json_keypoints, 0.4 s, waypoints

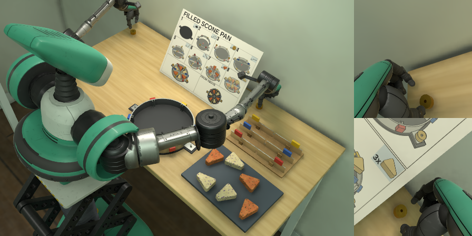R 735 -287 917, -1 -1 -100, 94 35 -1, 27, tips 15 18 124, 15 76 126, 6 43 74, -10 40 66, -21 39 60. L 706 491 919, -1 -1 -100, -94 -35 1, 26, tips 15 -18 124, 15 -75 125, 6 -44 74, -10 -40 66, -21 -39 59. Base. Camera -281 -791 2002, 48 47 -75, 71 -71 1
{"right": {"points": [736.4, -285.9, 1037.0, 712.8, -295.0, 917.3, 757.0, -278.6, 916.6], "thumb": [15.4, 17.6, 124.2], "index": [15.3, 76.2, 125.6], "middle": [6.4, 43.4, 74.3], "ring": [-9.8, 40.1, 65.9], "little": [-21.0, 39.1, 59.9]}, "left": {"points": [706.7, 491.8, 1039.3, 683.9, 482.6, 919.6, 727.3, 498.9, 919.0], "thumb": [15.3, -18.3, 124.0], "index": [15.4, -75.3, 125.2], "middle": [6.4, -43.9, 74.1], "ring": [-9.7, -40.2, 66.0], "little": [-21.4, -39.0, 59.2]}, "base": [0.0, 0.0, 0.000]}

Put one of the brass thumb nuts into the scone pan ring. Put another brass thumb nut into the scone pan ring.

{"right": {"points": [737.1, -284.0, 1027.2, 713.9, -293.3, 907.4, 758.2, -276.9, 906.9], "thumb": [15.4, 19.1, 124.2], "index": [15.3, 74.7, 125.6], "middle": [6.3, 43.4, 73.7], "ring": [-9.9, 40.3, 65.9], "little": [-20.7, 39.1, 59.9]}, "left": {"points": [704.1, 490.6, 1028.6, 681.9, 482.5, 908.8, 724.8, 498.5, 908.5], "thumb": [15.4, -19.7, 124.0], "index": [15.4, -74.3, 125.2], "middle": [6.3, -43.9, 73.6], "ring": [-9.7, -40.1, 65.6], "little": [-21.2, -39.0, 59.2]}, "base": [0.0, 0.1, 0.000]}
